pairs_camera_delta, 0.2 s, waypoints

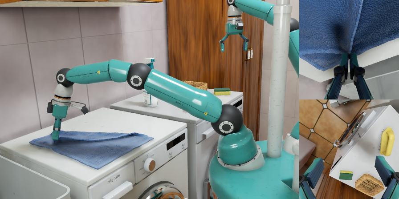R 403 -232 1428, 5 96 26, -100 6 -2, 96. L -366 140 1158, -23 95 19, 24 25 -94, 2. Camera 469, -5 -96 -26

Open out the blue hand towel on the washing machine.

R: position x=+0 y=+0 z=+0 | L: position x=+1 y=-14 z=+5 rotation rx=-0.5 ry=+2.7 rz=+1.7 grip=+2
